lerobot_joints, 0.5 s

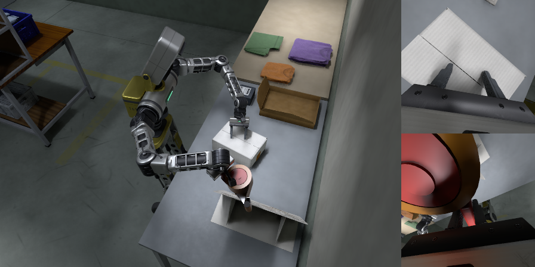R joints 122 58 -108 70 121 -105 48, 460 -368 394, -8 30 -95, -54 -81 -22, 22. L joints 80 35 -99 91 96 -50 -31, 480 55 119, 7 -48 -88, -99 -14 -1, 69. Torso joints 472. Base. Camera 582 -974 1411, -19 60 -77, 96 26 -4
{"right_j1.pos": 122.2, "right_j2.pos": 57.9, "right_j3.pos": -107.7, "right_j4.pos": 69.6, "right_j5.pos": 121.3, "right_j6.pos": -105.5, "right_j7.pos": 48.0, "right_grip.pos": 20, "left_j1.pos": 79.8, "left_j2.pos": 35.3, "left_j3.pos": -98.9, "left_j4.pos": 91.1, "left_j5.pos": 95.8, "left_j6.pos": -49.7, "left_j7.pos": -31.4, "left_grip.pos": 63, "t1.pos": 472.0, "forward.pos": 0.0, "left.pos": 0.0, "turn_left.pos": 0.0}

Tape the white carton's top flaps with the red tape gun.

{"right_j1.pos": 109.7, "right_j2.pos": 48.4, "right_j3.pos": -100.2, "right_j4.pos": 63.0, "right_j5.pos": 142.4, "right_j6.pos": -86.3, "right_j7.pos": 70.1, "right_grip.pos": 0, "left_j1.pos": 79.1, "left_j2.pos": 35.0, "left_j3.pos": -99.7, "left_j4.pos": 91.0, "left_j5.pos": 95.0, "left_j6.pos": -49.4, "left_j7.pos": -31.1, "left_grip.pos": 63, "t1.pos": 471.3, "forward.pos": -0.1, "left.pos": 0.0, "turn_left.pos": 0.0}
